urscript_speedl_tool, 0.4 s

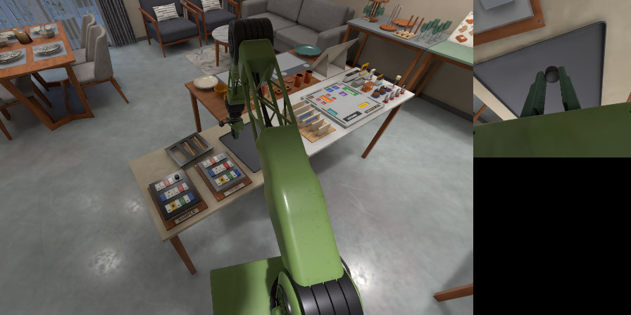R -9 897 944, 0 100 1, -58 -1 82, 24. Head -11 49. Camera 987, 0 75 66, 100 0 0

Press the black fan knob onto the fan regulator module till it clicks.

speedl(in_tool([0.231, -0.088, 0.003, 0.01, 0.00, 0.05]), a=5)
rq_move(211)
set_head([0.00, 0.00])
